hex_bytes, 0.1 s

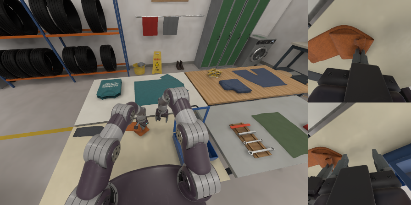R 63 742 517, 0 100 -1, 99 0 -15, 75. L -98 794 475, -1 100 0, 82 1 -57, 4. Base. Camera 1655, 0 71 70, 100 0 0

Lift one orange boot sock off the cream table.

80080080080080080033B8018077F68028097FBCB4800800800
